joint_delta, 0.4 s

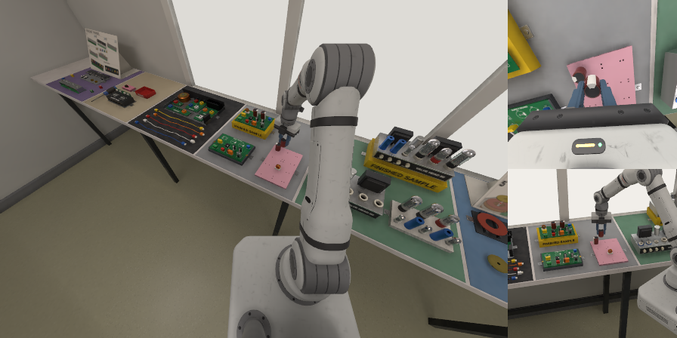R joints 0 35 98 0 47 41, 616 0 91, 0 0 -100, -65 -76 0, 28. Torso joints 521. Base. Head 0 53. Camera -3 150 683, 60 0 -80, 0 -100 0

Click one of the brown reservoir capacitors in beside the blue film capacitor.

R404528436504539946472
